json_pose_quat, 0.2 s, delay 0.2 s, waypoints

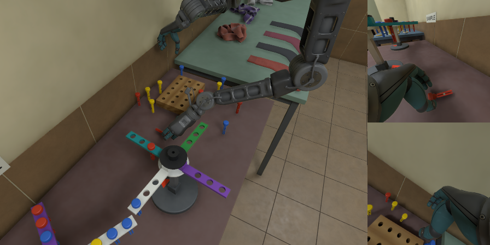R 282 -209 249, 0 0 -100, 57 -82 0, 60, tips 15 9 124, 21 84 125, 4 84 125, -12 85 122. L 422 75 40, 23 -44 -87, -89 -46 0, 35, tips 15 -22 124, 23 -72 125, 6 -72 125, -10 -40 66. Base. Camera 669 667 797, -32 -59 -74, -89 46 2
{"right": {"position": [0.282, -0.209, 0.249], "rotation": [0.002, -0.954, -0.299, 0.000], "gripper": 0.060, "thumb": [0.015, 0.009, 0.124], "index": [0.021, 0.084, 0.125], "middle": [0.004, 0.084, 0.125], "ring": [-0.012, 0.085, 0.122]}, "left": {"position": [0.422, 0.075, 0.040], "rotation": [0.135, 0.827, -0.500, 0.221], "gripper": 0.035, "thumb": [0.015, -0.022, 0.124], "index": [0.023, -0.072, 0.125], "middle": [0.006, -0.072, 0.125], "ring": [-0.010, -0.040, 0.066]}, "base": [0.000, 0.000, 0.000]}

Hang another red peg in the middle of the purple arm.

{"right": {"position": [0.282, -0.210, 0.248], "middle": [0.004, 0.085, 0.124], "ring": [-0.013, 0.085, 0.122]}, "left": {"position": [0.422, 0.076, 0.039], "rotation": [0.133, 0.827, -0.500, 0.221], "gripper": 0.036, "thumb": [0.015, -0.021, 0.124], "middle": [0.006, -0.073, 0.125], "ring": [-0.010, -0.041, 0.065]}}
